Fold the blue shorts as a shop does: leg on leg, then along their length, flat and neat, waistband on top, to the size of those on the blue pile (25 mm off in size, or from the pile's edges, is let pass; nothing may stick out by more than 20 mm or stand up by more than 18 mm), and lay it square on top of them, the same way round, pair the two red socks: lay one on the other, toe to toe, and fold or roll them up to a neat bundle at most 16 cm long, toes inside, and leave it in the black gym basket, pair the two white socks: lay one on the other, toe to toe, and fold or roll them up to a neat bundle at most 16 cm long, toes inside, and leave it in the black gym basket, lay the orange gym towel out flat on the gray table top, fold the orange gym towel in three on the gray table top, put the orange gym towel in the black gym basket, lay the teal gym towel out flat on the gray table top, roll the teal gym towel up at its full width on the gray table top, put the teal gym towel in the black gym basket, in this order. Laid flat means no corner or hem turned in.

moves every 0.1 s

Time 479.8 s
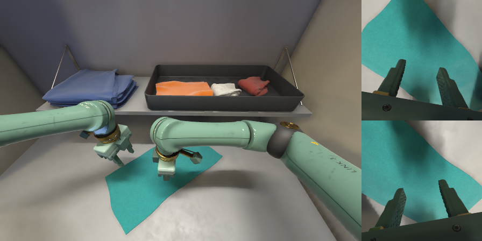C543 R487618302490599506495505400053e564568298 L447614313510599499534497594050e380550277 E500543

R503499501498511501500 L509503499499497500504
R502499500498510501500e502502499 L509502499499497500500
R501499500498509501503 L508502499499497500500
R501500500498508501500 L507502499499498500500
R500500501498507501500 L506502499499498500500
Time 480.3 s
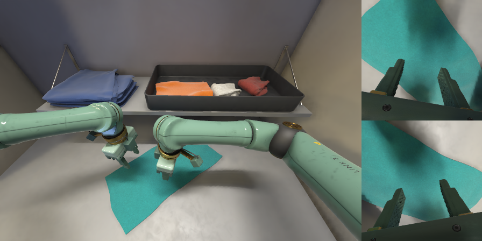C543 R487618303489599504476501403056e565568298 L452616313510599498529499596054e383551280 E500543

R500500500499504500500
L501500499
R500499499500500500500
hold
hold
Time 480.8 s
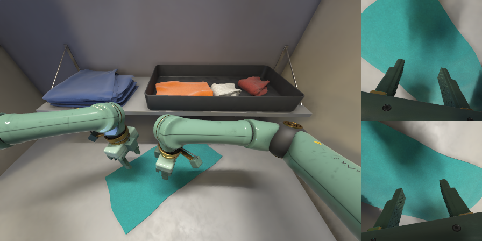C543 R487618303489599503472500404056e565568298 L453616313510599497528500596054e384551281 E500543

B499502498
L500499500 B497507493
B494512488
B491516483
B489520478
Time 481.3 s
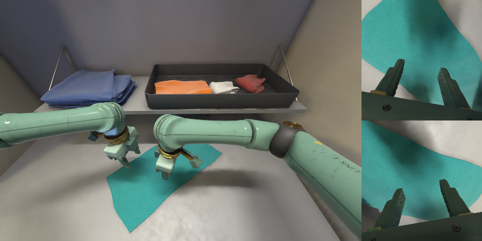C543 R487618303489599503473500404056e565568299 L453616313510599497528500596054e384551280 E500543

B488525473
B486529470
B484532467
B482536463
B481539460
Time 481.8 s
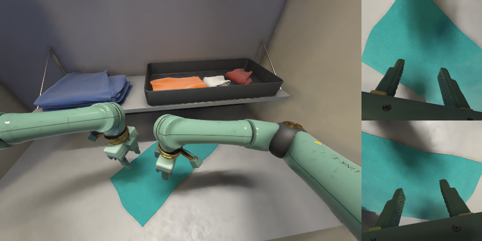C543 R487618303489599503473500404056e566568300 L453616313510599497528500596054e385551280 E500543

B480540458
B480542456
B479544455
B479544454
B479544454
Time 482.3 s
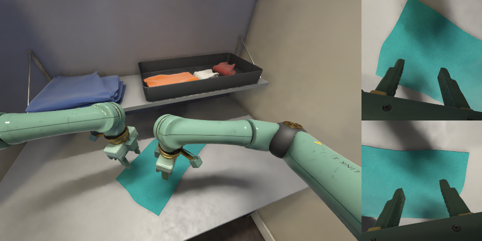C543 R487618303489599503473500404056e566568301 L453616313510599497528500596054e385551280 E500543

B479543455
B479543455
B480541457
B481539460
B482537462
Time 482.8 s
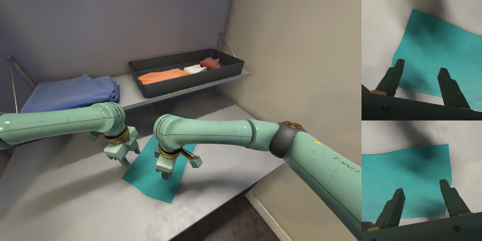C543 R487618303489599503473500404056e566568300 L453616313510599497528500596054e385551280 E500543

B484533465
B485529469
B487525474
B489521478
B491517482
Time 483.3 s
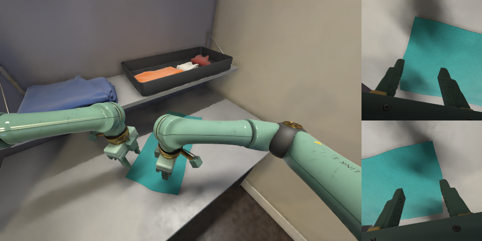C543 R487618303489599503473500404056e566568299 L453616313510599497528500596054e384551281 E500543

B494512487
B497508492
hold
hold
hold
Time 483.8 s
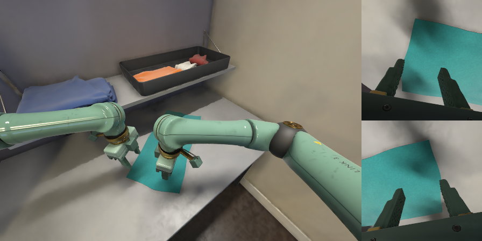C543 R487618303489599503473500404056e565568298 L453616313510599497528500596054e384551281 E500543

hold
hold
E502503
E512518
E526540
E535553
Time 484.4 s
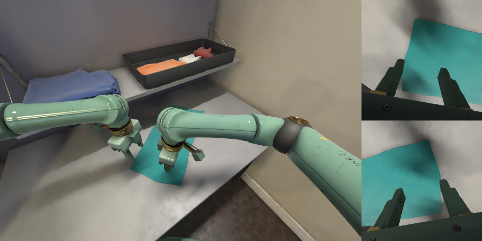C547 R491616304489599504468500405056e568566296 L457615315510599497532500595054e386549286 E503547

E530546
hold
hold
hold
hold
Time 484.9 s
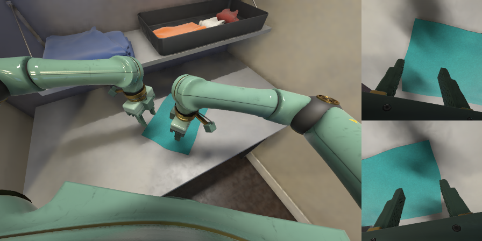C556 R499613306490599505459500409056e575563290 L466611321509599496542500591054e393546300 E509556

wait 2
R500500499 L500501499
R500505499 L500506499
R499512499 L499511500
R499517499 L499516500
R498519499 L499519499
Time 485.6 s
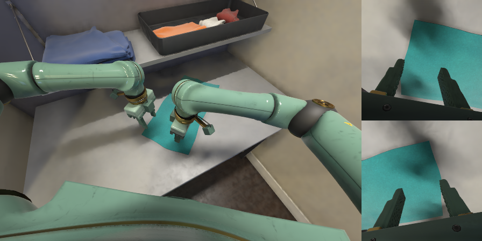C556 R499617306490599505459500409056e575566289 L466616321509599496542500591054e394548300 E509556

R498521499500501500500 L499522499
R499523498 L499524499
R500524499 L499524500500501500500
R500524499500500500500 L500524500
R500522499 L500522499
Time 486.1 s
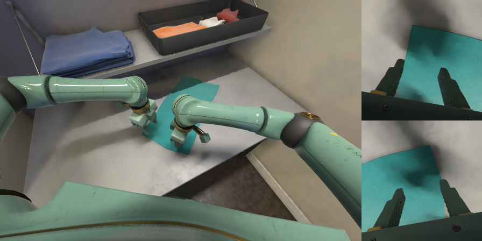C556 R498630305490599504458500409056e573574285 L466629321509599495542500591054e395556299 E509556

R500520500 L500520499
R500517500 L500517500
R500514499 L500514500
R500507499 L500508499
hold
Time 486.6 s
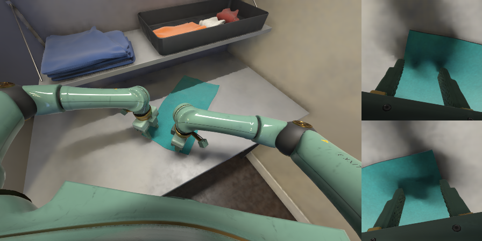C556 R498639305490599504458500409056e572579283 L466638321509599495542500591054e396560298 E509556

hold
R500500500
hold
R500503500 L500503500
R500506500 L500506500
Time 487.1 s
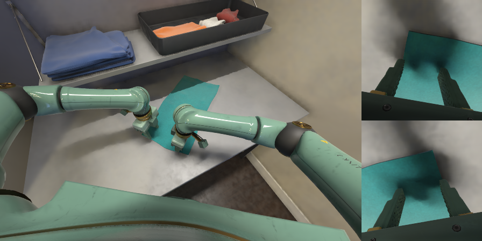C556 R498640305490599504458500409056e572579283 L465639321509599496542500591054e397561298 E509556

R500508499 L500508499
R500508499 L500508499
R500506500 L500505500
L500504499
hold
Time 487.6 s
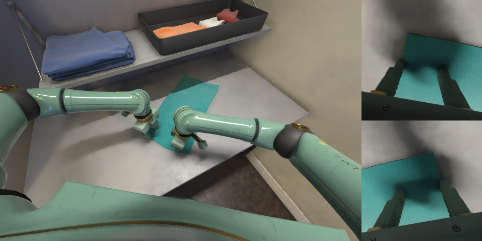C556 R498642306490599505458500409056e572580282 L465641322509599496542500591054e397562298 E509556

R500503499500500500493 L500503499499500500496
L500502499
R499502498499500500494 L499502498500500500493
R499502497 L498502497
R499503497500500500495 L498502496499500500496
